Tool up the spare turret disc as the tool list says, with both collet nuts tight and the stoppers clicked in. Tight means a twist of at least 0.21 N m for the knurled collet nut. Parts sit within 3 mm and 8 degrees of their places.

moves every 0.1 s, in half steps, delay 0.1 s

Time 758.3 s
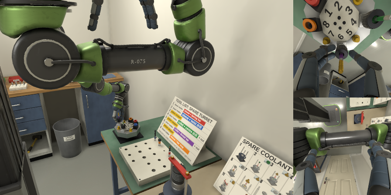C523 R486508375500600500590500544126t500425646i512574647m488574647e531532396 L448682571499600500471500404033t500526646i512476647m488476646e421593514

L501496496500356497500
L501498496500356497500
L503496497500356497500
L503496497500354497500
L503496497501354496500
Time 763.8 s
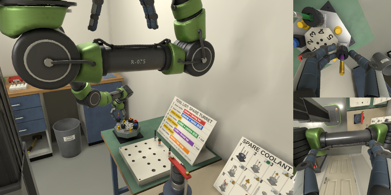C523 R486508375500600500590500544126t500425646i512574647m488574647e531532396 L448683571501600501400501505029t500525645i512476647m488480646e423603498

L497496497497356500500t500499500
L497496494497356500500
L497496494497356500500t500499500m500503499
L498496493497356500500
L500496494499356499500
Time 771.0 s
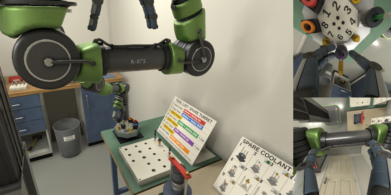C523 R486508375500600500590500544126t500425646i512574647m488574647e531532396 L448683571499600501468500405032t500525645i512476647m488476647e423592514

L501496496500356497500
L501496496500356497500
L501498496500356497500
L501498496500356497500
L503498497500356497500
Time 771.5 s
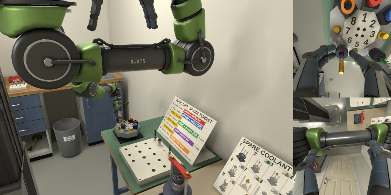C523 R486508375500600500590500544126t500425646i512574647m488574647e531532396 L448683571498600500564501423032t500525645i512476647m488476647e413602505

L503498497501354496500
L503496497503354497500
L501496499503356497500
L501496499503364497500t500496500i500505500m500504500
L501498499503398497500t500495500i500506500m500505500
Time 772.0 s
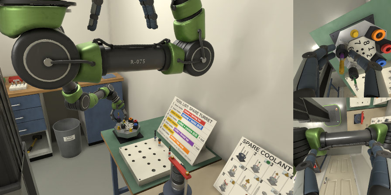C523 R486508375500600500590500544126t500425646i512574647m488574647e531532396 L448683571499600498599501515031t500525645i512476647m488476647e407611487

L501500499503446497500m500505500
L500500500503520500500t500501500i500501500m500505500
L499500499503582500500m500505500
L499500499501624499500m500505500
L499498499500640497500t500495499i500504499m500501500
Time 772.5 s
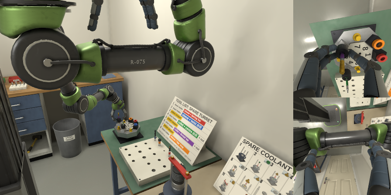C523 R486508375500600500590500544126t500425646i512574647m488574647e531532396 L448683571499600500600501503026t500525646i512479647m488483647e407611489

L500496500500646497500t500489497i500509497m500505498
L500496497500646497500t500485495i500513496m500508496
L500494497499648499500t500486495i500513496m500510496
L500494497499646499500i500514495
L501494496497648500500
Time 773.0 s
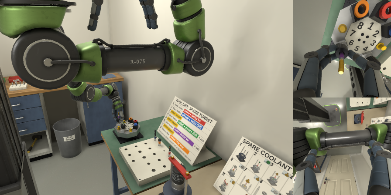C523 R486508375500600500590500544126t500425646i512574647m488574647e531532396 L448683571500600501553501415022t500521645i512479647m488484646e414601507

L501494496497646500500
L503494494497648500500
L501494496497646500500
L501494496497648500500
L500494494499648501500
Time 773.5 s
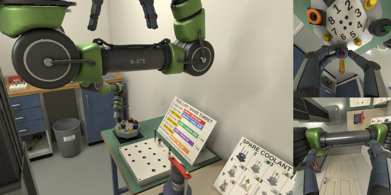C523 R486508375500600500590500544126t500425646i512574647m488574647e531532396 L448683571501600500454501411022t500521645i512479647m488484646e423592514

L500494494500648500500
L500494492500648500500
L500494492501646501500
L498494493501648501500
L498494493501648501500
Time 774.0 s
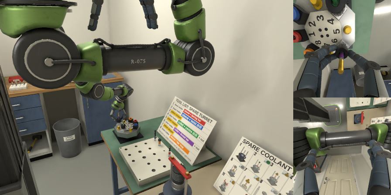C523 R486508375500600500590500544126t500425646i512574647m488574647e531532396 L448683572502600500400502495022t500521645i512479647m488484646e423602500

L498494493501648501500
L498494493501648501500
L498494493501648501500
L497494494503648500500
L497494494503646500500
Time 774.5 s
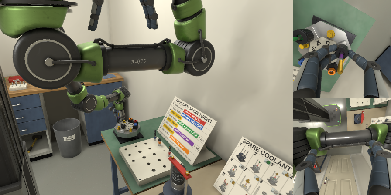C523 R486508375500600500590500544126t500425646i512574647m488574647e531532396 L449683572500600498446502584022t500521645i512479647m488484646e415611484

L496494496504638498500
L496494496504630498500
L496492499504600498500
L496492499504562498500
hold
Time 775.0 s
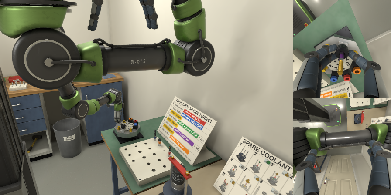C523 R486508375500600500590500544126t500425646i512574647m488574647e531532396 L449683571499600499525501597022t500521645i512480647m488485646e408615477

hold
hold
hold
L496494499501488499500t500491497i500510497m500506497
L496494499500472500500t500497499i500503499m500502499
L496494499500440500500t500501500i500499500m500499500
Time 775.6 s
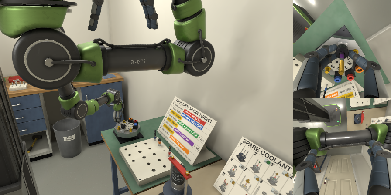C523 R486508375500600500590500544126t500425646i512574647m488574647e531532396 L449683571500600499525501597022t500522645i512480647m488484646e408615476

L496494499499408501500t500502500i500497500m500498500
L496496499501382501500t500503500i500496500m500496500
L496496499501366501500
L497496500501358501500
L500496500501354501500
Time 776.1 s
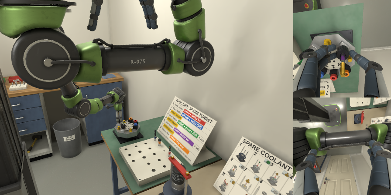C523 R486508375500600500590500544126t500425646i512574647m488574647e531532396 L448683571501600499456502590031t500526645i512476647m488480646e414612483

L500496500500354503500t500499500
L499496499500354503500t500498500m500501500
L499496499497354503500
L497496497497354503500
L497496497497356500500
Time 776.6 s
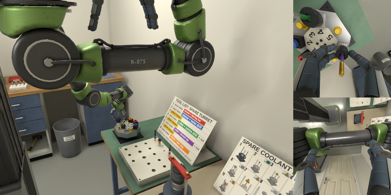C523 R486508375500600500590500544126t500425646i512574647m488574647e531532396 L448683571501600500400501506030t500525645i512475647m488479646e423602500

L497496494497356500500
L497496494497354500500
L500496494497354500500
L500496494497354500500
L500496494499354499500m500502499
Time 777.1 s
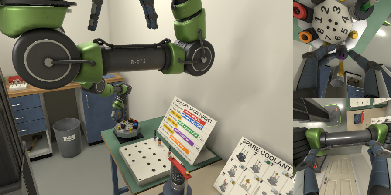C523 R486508375500600500590500544126t500425646i512574647m488574647e531532396 L448683571499600501452500412030t500524645i512475647m488479647e424592514

L500496494499354499500
L500496494500354497500
L503496494500354497500
L503496494501354496500m500502500
L503496497501352496500
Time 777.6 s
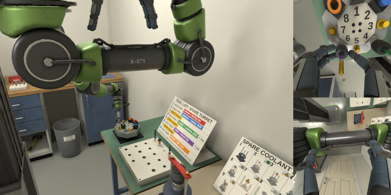C523 R486508375500600500590500544126t500425646i512574647m488574647e531532396 L448683571498600500543501410029t500524645i512475647m488480646e414600507

L503498497501352496500
L503498497501352496500
L503498497501354496500i500503499
L501496499503354497500t500496500i500506499m500499500
L501496501503356497500
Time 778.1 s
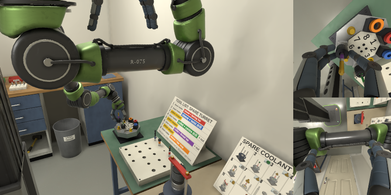C523 R486508375500600500590500544126t500425646i512574647m488574647e531532396 L448683571499600498600501492028t500524645i512476647m488481646e407611489

L501496501504380498500t500501500i500504500
L501498501504416498500t500498499i500501500m500501500
L500498500504484498500t500487495i500509497m500510497
L500500497501554499500t500475490i500517494m500518494
L500498497501610499500t500479491i500515494m500515494
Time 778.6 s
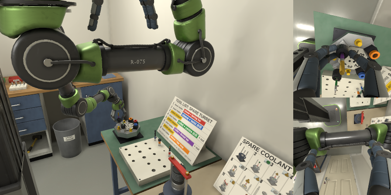C523 R486508375500600500590500544126t500425646i512574647m488574647e531532396 L448683571500600499587501550024t500522645i512480646m488483646e406613482

L499498499501636499500t500480492i500516494m500514495
L499498499500644497500t500478491i500519493m500516494
L499496499500646497500t500475489i500521492m500519493
L500496497499646499500t500474488i500522491m500520492
L500496497499646499500
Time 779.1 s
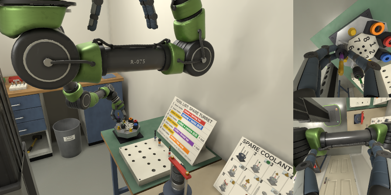C523 R486508375500600500590500544126t500425646i512574647m488574647e531532396 L448683571499600500591501459022t500520644i512480646m488483646e410606499

L500496497499646499500
L500496497497646497500
L500496497496646499500
L501496496497646500500
L501496496497646500500
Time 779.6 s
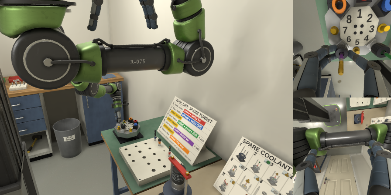C523 R486508375500600500590500544126t500425646i512574647m488574647e531532396 L448683571500600501501501400021t500520644i512480646m488483646e419594514

L500496494499646501500
L500496494499646501500
L500496494499648501500
L500496494499648501500
L500496494500648500500
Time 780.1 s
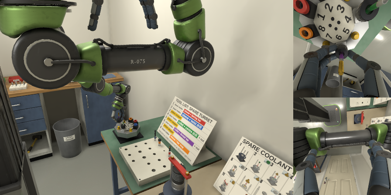C523 R486508375500600500590500544126t500425646i512574647m488574647e531532396 L448683572501600500420501440021t500520644i512480646m488483646e425596509

L500496494501646501500
L500496494501646501500
L500496494501646501500
L498496496501646501500
L500496494501648501500
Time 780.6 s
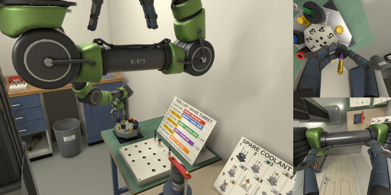C523 R486508375500600500590500544126t500425646i512574647m488574647e531532396 L448683572501600499408502538021t500520644i512480646m488483646e419608491

L500496494503646500500
L497496494503624500500i500523490m500518492
L497496494504592501500
L494496494504554501500
L493496493503528500500t500475489i500525489m500513494
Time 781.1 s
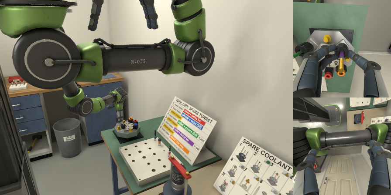C523 R486508375500600500590500544126t500425646i512574647m488574647e531532396 L449683572500600499469501595019t500520644i512479646m488488644e412613480

hold
hold
hold
hold
L491496495499542501500
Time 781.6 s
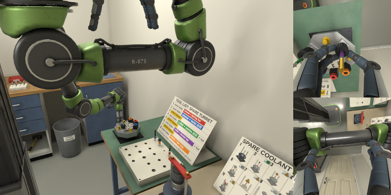C523 R486508375500600500590500544126t500425646i512574647m488574647e531532396 L449683572501600500476500597018t500519644i512479646m488489644e411613479

L491498495499582501500
L491496495501594501500i500526488m500510495
L489496495503578500500
L487496496503548500500t500476488i500524491m500510495
Lm500507496
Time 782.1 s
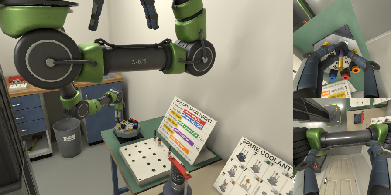C523 R486508375500600500590500544126t500425646i512574647m488574647e531532396 L450683571500600499522501598014t500518643i512478646m488495642e408615477

hold
Lm500505498
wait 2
Lt500486494i500516495m500503498
Lt500497499i500503499m500500499
Lt500501500i500499500m500499500
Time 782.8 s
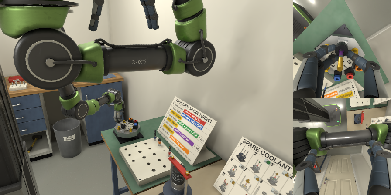C523 R487508375500600500590500544126t500425646i512574647m488574647e531532396 L450683571501600499528500596016t500519643i512476647m488496642e408615477

Lt500502500i500498500m500497500
Lt500503500i500497500m500496500
Li500497500m500495500
Lt500502500
Lt500500499i500501500m500494501
Lt500499500m500494501
Lm500493502
L487490499t500499500m500493502
L486478498m500492502
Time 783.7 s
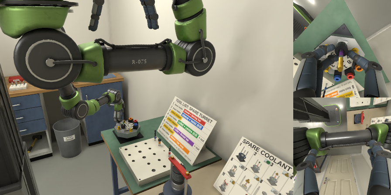C523 R487508375500600500590500544126t500425646i512574647m488574647e531532396 L450683571501600500528500596020t500521643i512474647m488494641e408615477

L491458495
L505430486
L530414468t500504502i500505500m500491504
L561412445m500493503
L586426424500498500500i500505500m500494503
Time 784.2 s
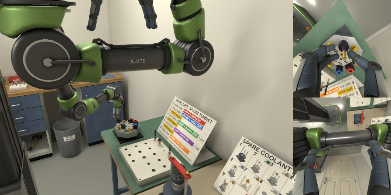C523 R485508375500600500590500544126t500425646i512574647m488574647e530532396 L451672568500600500528500596026t500523644i512476647m488483645e407615473

L598442411t500498500i500502499m500501500
L604458406t500486496i500510497m500511497
L607470403t500496500i500502500m500502500
L608480401497498500500i500499501m500499501
L608486401t500494498i500506499m500504499
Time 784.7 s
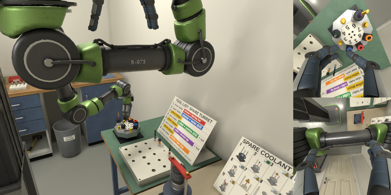C523 R486508375500600500590500544126t500425646i512574647m488574647e531532396 L472662550500600500527500596016t500518644i512484645m488485645e410616468

L608492401t500501501i500499501m500497501
L608498401500498500500
L609502400i500496501
L609506400500498500500
L608508401499498499500
